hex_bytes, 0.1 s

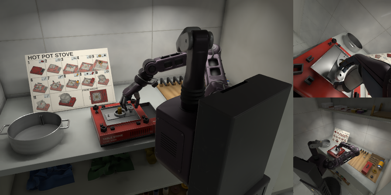R -67 552 940, 1 100 0, -95 1 -32, 34, tips 12 16 105, 20 63 106, 5 63 105, -8 34 55, -18 33 50. Base. Camera 643, 0 47 88, 100 -1 0

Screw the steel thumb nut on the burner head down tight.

8057FD8028097FC588926800800800800800800800800800800800800800800800800800800
